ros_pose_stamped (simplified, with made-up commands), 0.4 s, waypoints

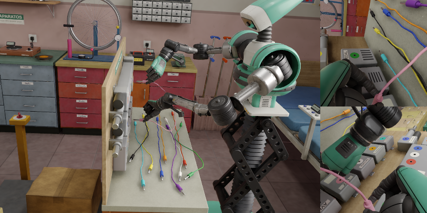R 536 -107 1122, 66 -19 -73, -1 97 -26, 3, tips 16 33 125, 16 58 126, 7 44 64, -10 43 57, -21 41 52. L 542 -54 928, 67 2 -75, -2 100 1, 3, tips 15 -34 124, 16 -59 126, 6 -45 64, -10 -43 57, -21 -41 52. Base. Camera 561 1454 1590, -6 -93 -36, -100 4 6
right_pose: {position: {x: 0.5364, y: -0.1068, z: 1.1217}, orientation: {x: -0.049, y: 0.928, z: -0.121, w: 0.350}}
right_gripper: {position: 0.0030}
right_thumb: {thumb_x: 0.0157, thumb_y: 0.0335, thumb_z: 0.1245}
right_index: {index_x: 0.0156, index_y: 0.0585, index_z: 0.1260}
right_middle: {middle_x: 0.0067, middle_y: 0.0444, middle_z: 0.0637}
right_ring: {ring_x: -0.0101, ring_y: 0.0426, ring_z: 0.0569}
right_little: {little_x: -0.0214, little_y: 0.0414, little_z: 0.0516}
left_pose: {position: {x: 0.5422, y: -0.0538, z: 0.9281}, orientation: {x: -0.006, y: 0.934, z: 0.007, w: 0.357}}
left_gripper: {position: 0.0032}
left_thumb: {thumb_x: 0.0153, thumb_y: -0.0336, thumb_z: 0.1243}
left_index: {index_x: 0.0160, index_y: -0.0589, index_z: 0.1257}
left_middle: {middle_x: 0.0064, middle_y: -0.0447, middle_z: 0.0638}
left_ring: {ring_x: -0.0097, ring_y: -0.0429, ring_z: 0.0573}
left_little: {little_x: -0.0214, little_y: -0.0413, little_z: 0.0521}
base: {forward: 0.0000, left: 0.0000, turn_left: 0.000}

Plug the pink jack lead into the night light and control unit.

right_gripper: {position: 0.0000}
right_thumb: {thumb_x: 0.0164, thumb_y: 0.0420, thumb_z: 0.1222}
right_index: {index_x: 0.0165, index_y: 0.0501, index_z: 0.1233}
right_middle: {middle_x: 0.0065, middle_y: 0.0450, middle_z: 0.0632}
right_ring: {ring_x: -0.0102, ring_y: 0.0427, ring_z: 0.0569}
right_little: {little_x: -0.0210, little_y: 0.0414, little_z: 0.0517}
left_pose: {position: {x: 0.5421, y: -0.0537, z: 0.9282}, orientation: {x: -0.006, y: 0.934, z: 0.007, w: 0.357}}
left_gripper: {position: 0.0000}
left_thumb: {thumb_x: 0.0163, thumb_y: -0.0415, thumb_z: 0.1222}
left_index: {index_x: 0.0170, index_y: -0.0518, index_z: 0.1235}
left_middle: {middle_x: 0.0064, middle_y: -0.0447, middle_z: 0.0640}
left_ring: {ring_x: -0.0099, ring_y: -0.0422, ring_z: 0.0568}
left_little: {little_x: -0.0211, little_y: -0.0413, little_z: 0.0522}
base: {forward: 0.0002, left: 0.0000, turn_left: 0.000}
